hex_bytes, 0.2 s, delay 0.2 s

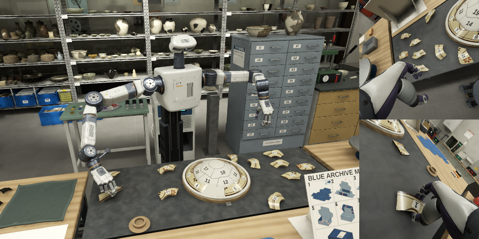R -365 828 999, 7 100 -4, 77 -8 -64, 42, tips 15 16 124, 24 74 126, 6 73 125, -10 40 66, -21 39 60. L 496 636 1425, -14 94 31, -41 -34 85, 54, tips 15 -12 124, 24 -81 125, 6 -81 126, -10 -40 66, -21 -39 59. Base. Camera 849, -1 40 92, 100 2 0

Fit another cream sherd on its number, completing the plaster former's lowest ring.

83982C6D68028067D5BBE8008008007FF7D87FB8007EE7F88017FF7E980480D7E880080080080080080070A800800800800800800800800800800800800800800800800800800
